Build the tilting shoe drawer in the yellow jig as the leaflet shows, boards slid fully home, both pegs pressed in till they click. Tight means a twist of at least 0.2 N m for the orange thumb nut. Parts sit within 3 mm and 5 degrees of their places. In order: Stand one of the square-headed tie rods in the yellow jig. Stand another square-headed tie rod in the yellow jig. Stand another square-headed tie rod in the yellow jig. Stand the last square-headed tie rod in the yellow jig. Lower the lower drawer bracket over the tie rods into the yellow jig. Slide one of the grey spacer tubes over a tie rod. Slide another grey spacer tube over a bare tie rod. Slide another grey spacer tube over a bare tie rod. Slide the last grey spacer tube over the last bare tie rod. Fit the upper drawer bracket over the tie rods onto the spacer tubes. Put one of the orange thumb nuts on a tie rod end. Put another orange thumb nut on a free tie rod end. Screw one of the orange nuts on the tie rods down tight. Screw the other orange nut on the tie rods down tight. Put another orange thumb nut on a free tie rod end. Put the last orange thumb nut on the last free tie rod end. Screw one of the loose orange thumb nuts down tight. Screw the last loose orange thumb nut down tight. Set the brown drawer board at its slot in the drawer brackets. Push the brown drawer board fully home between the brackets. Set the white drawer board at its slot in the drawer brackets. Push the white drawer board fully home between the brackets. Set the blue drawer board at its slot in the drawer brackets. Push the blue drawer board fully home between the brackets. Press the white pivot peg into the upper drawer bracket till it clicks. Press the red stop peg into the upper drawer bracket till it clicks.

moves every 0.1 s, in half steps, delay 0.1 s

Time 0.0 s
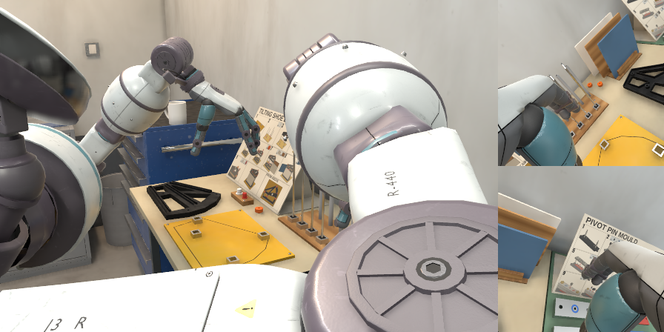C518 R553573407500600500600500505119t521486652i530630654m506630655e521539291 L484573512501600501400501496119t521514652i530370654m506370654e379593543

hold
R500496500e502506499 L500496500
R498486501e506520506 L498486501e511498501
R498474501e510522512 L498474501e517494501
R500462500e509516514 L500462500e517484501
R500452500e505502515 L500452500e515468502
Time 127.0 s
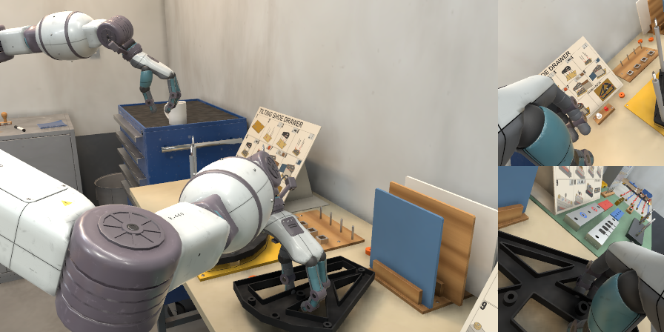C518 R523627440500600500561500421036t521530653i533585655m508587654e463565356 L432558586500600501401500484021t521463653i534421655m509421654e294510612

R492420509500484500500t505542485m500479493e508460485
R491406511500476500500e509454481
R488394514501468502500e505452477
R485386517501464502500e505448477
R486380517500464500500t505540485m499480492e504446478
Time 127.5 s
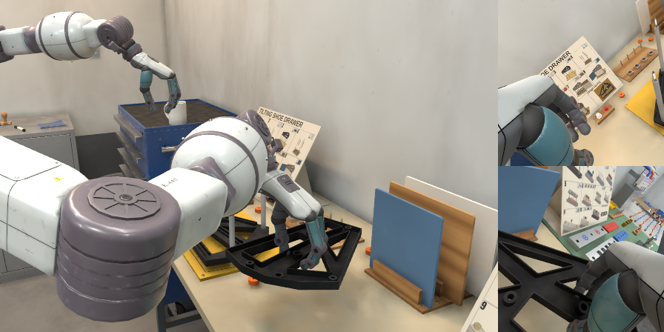C518 R521604442500600499575500434036t521530653i533585655m509587655e465555352 L432558586500600501401500484021t521463653i534421655m509421654e294510612

R485382519500462500500e504448480
R484386522500462500500t504539486i498479493e503452482
R477394528501460502500e505454488
R473398536501460502500e506454494
R466414544501460502500
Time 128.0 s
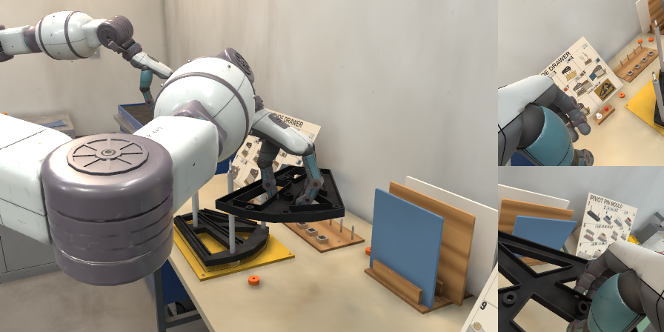C518 R516576448500600499593500463036t521530653i534585655m510587654e466542348 L432558586500600501401500484021t521463653i534421655m509421654e294510611

R460426554502460499500
R453444563502460499500
R449456571500458500500
R443470579501458502500e516488537
R440480582501460502500t505540486e516490539
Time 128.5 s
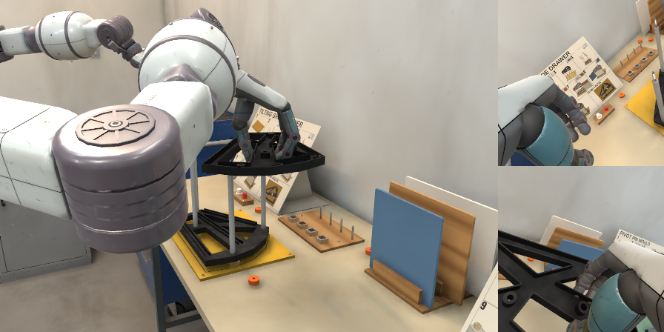C518 R505561463501600499600499498036t521530653i534585655m510587654e469536352 L432558586500600501401500484021t521463653i534421655m509421654e294510612

R437486587503460501500e518496543
R438492589503460501500e518502551
R446496595501458502500e520504557
R452500601500458500500e519504567
R461508604500460500500e518510570
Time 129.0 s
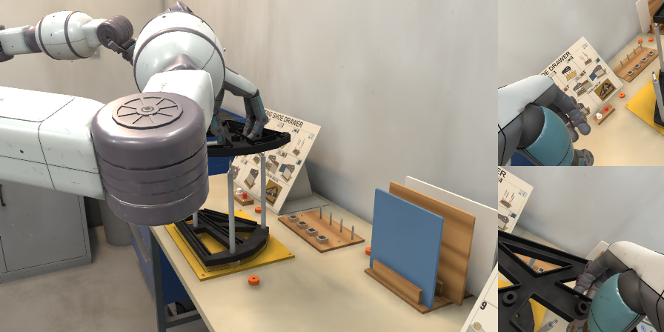C518 R491558483500600499596500529036t521530653i534585655m510587654e473535364 L432558586500600501401500484021t521463653i534421655m509421654e294510612

R470512604503464501500e515512569
R479514593503468501500e512512563
R484516576503474501500e508512552
R491518551502482499500
R496524526502490499500
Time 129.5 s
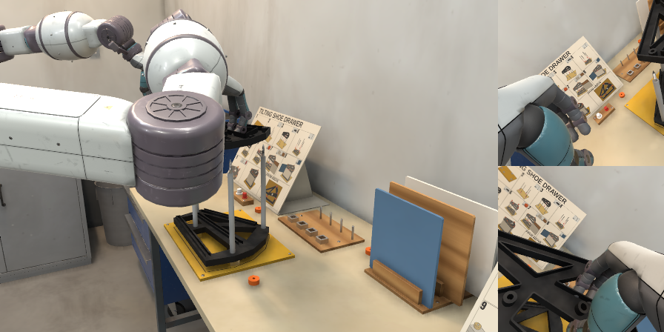C518 R483561508500600499581501558036t521530653i534585655m510587654e477537381 L432558586500600501401500484021t521463653i534421655m509421654e294510612

R499516509
hold
hold
hold
R500500500
R500502500501500502500
